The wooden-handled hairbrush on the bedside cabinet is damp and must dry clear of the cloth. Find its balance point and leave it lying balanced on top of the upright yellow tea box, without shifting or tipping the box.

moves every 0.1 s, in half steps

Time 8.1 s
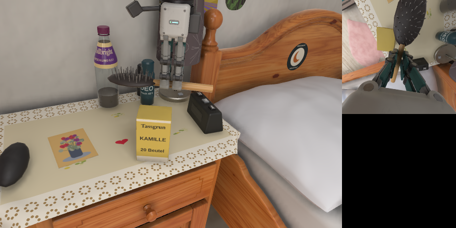C532 R509557375500600500509500600015e448455278

R544508440500488500500
R524510454
R509508468498496499500
R503502481
hold
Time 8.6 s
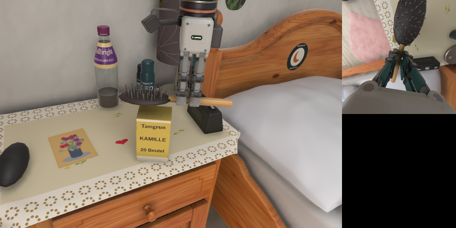C532 R515560365501600500502500600015e451451273

hold
hold
R500514500
R499530502
R499528502
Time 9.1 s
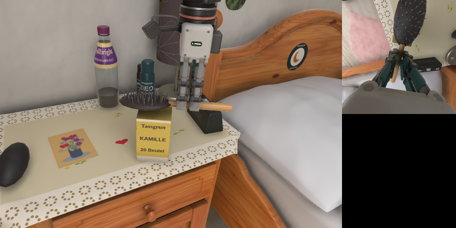C532 R516563365501600500503500600015e452454274

R498516499
R500506497502500501500
R500502497502500501524
hold
hold
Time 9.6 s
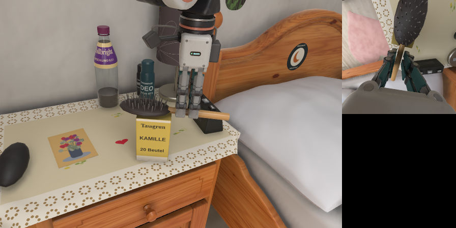C532 R516567365500600500503500600031e453455275

hold
hold
hold
hold
R498478499500500500506
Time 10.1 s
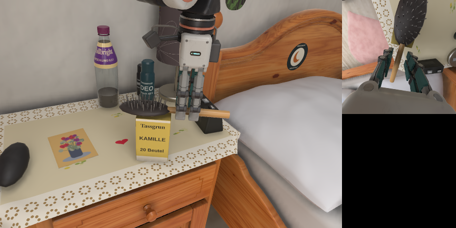C532 R516567365500600500503500600040e453455275

R498456499500500500516
R500434497
R500416497500500500540
R500406497500500500538
R500406497500500500540
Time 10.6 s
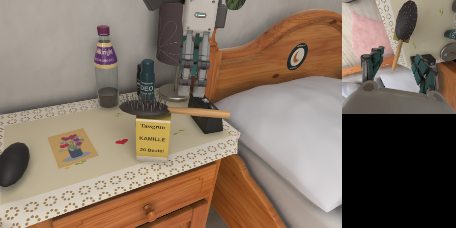C532 R516548365500600500503500600089e450447271

R500420497500500500531
R500440497
R498466499
hold
hold
